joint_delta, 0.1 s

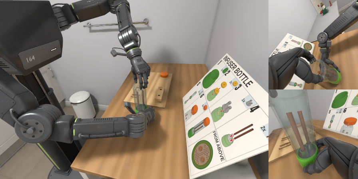R joints 33 6 -33 54 81 -60 -20, 516 41 18, -46 61 -65, 80 60 0, 56, tips 13 3 104, 20 72 105, 6 71 105, -9 36 47, -19 36 42. L joints 105 33 -125 107 69 -28 38, 510 44 183, 0 0 -100, -64 77 0, 45, tips 13 -6 105, 19 -62 106, 4 -65 106, -8 -34 51, -18 -33 45. Torso joints 784. Base. Camera 621 -419 471, -24 80 -55, 97 23 -8

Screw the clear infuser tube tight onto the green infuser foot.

R502499500496500500498485t502534494i499483498m499485498r500499500l500500500 L478511521463682522228485t501465493i499519495m500519493r500500498l500500498 B500500500
